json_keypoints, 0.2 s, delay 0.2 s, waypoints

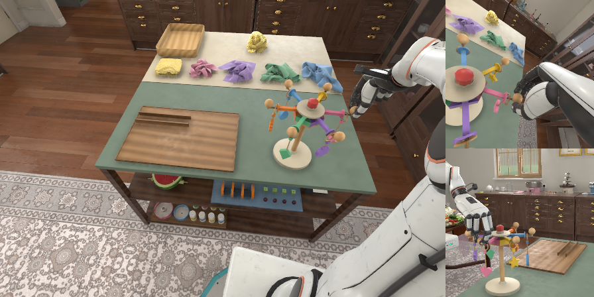R 685 -133 1071, 0 1 -100, 100 -10 0, 24, tips 21 45 176, 33 91 178, 8 89 177, -14 62 79, -32 59 72. Base. Camera 15 174 1588, 60 15 -79, 25 -97 0
{"arm": {"points": [685.3, -135.1, 1191.4, 663.3, -131.1, 1071.5, 706.7, -135.4, 1071.4], "thumb": [21.1, 45.0, 176.0], "index": [33.1, 90.8, 177.7], "middle": [8.2, 89.1, 177.2], "ring": [-14.1, 61.6, 79.3], "little": [-31.5, 59.2, 72.2]}, "base": [0.0, 0.0, 0.000]}

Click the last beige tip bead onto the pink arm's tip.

{"arm": {"points": [685.2, -135.0, 1195.3, 663.4, -131.0, 1075.4, 706.4, -135.3, 1075.2], "thumb": [20.9, 46.4, 175.7], "index": [32.9, 91.4, 177.5], "middle": [8.2, 89.8, 176.9], "ring": [-14.3, 61.9, 78.9], "little": [-31.0, 59.1, 72.8]}, "base": [-0.9, 0.7, 0.000]}
